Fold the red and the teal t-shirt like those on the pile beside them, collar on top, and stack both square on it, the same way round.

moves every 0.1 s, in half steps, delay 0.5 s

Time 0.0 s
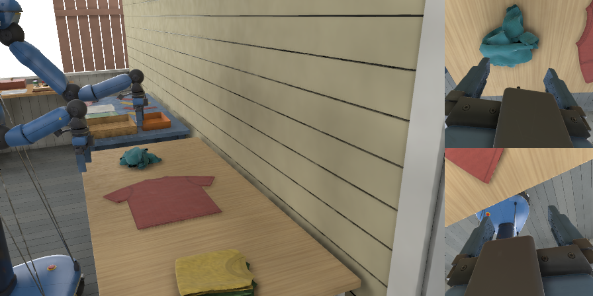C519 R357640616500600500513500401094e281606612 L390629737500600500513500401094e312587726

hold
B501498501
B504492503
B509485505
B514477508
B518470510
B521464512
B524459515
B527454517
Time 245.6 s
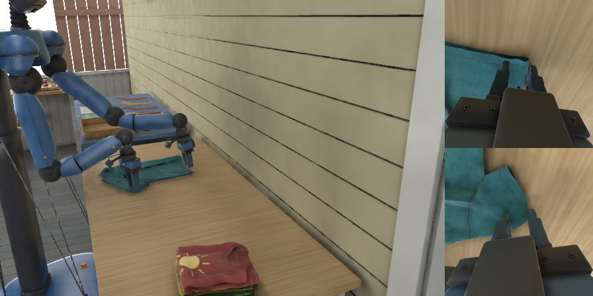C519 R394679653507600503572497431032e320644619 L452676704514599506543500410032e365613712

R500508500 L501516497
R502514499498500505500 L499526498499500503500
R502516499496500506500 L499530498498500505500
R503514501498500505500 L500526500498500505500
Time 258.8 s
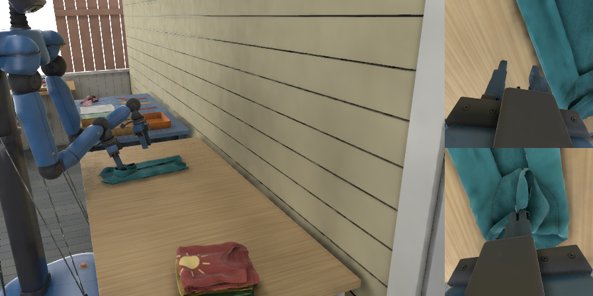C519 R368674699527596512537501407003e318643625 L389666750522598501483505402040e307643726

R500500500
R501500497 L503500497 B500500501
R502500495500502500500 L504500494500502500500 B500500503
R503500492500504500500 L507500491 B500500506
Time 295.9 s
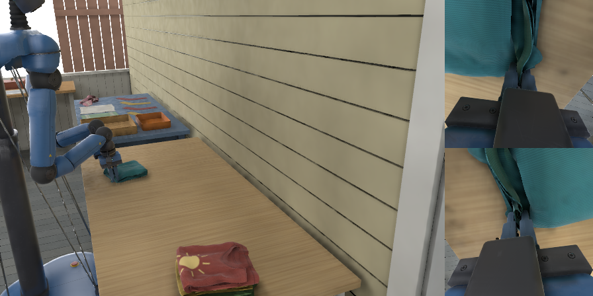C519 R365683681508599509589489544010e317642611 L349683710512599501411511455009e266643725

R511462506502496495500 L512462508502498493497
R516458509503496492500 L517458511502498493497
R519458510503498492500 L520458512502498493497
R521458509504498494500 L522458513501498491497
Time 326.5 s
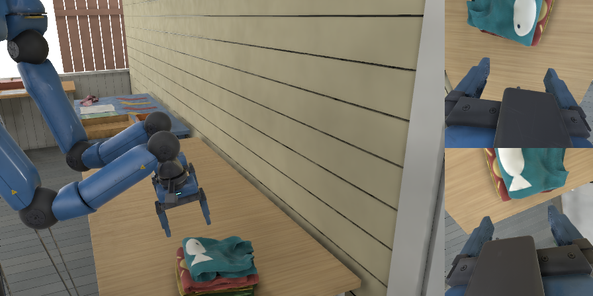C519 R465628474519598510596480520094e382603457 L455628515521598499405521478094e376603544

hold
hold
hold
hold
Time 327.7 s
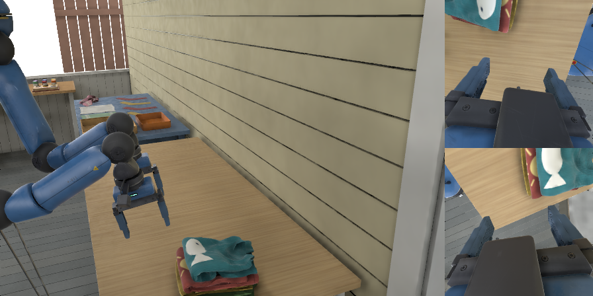C519 R446628473519598510596479520094e363603456 L437628514521598499405521478094e357603544

hold
hold
hold
hold
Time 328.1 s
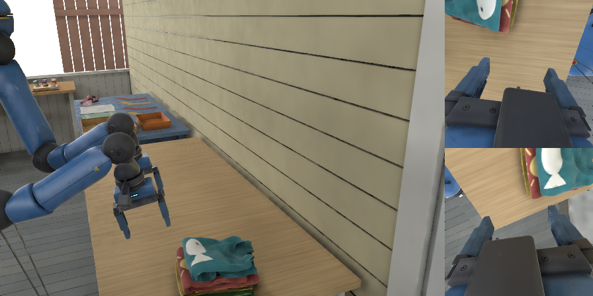C519 R447628473519598510596480520094e363603456 L438628515521598499405520478094e357603544

hold
hold
hold
hold
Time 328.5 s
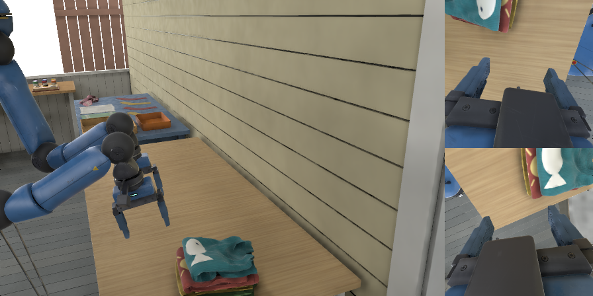C519 R446628473519598510596480520094e363603456 L437628514521598499405521478094e357603544

hold
hold
hold
hold
hold
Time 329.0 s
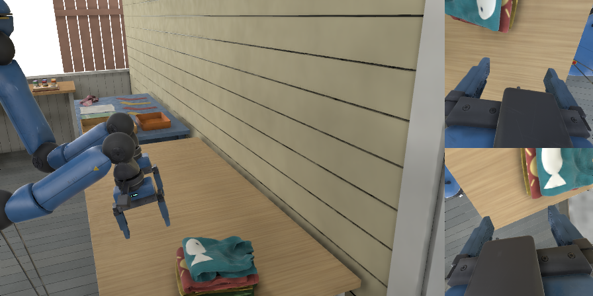C519 R446628473519598510596480520094e363603456 L437628515521598499405521478094e357603544

hold
hold
hold
hold
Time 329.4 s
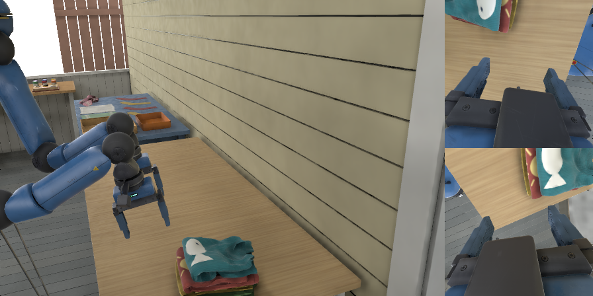C519 R446628473519598510596480520094e363603456 L437628515521598499405521478094e357603544

done
